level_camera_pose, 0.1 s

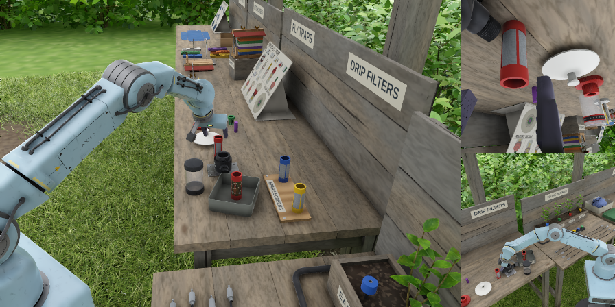R -80 555 1132, 9 90 41, -98 1 21, 61. Camera 669, 0 49 87, 100 -1 0
R480639533509590541402501521061

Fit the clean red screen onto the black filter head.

R481639534509590542402501521061
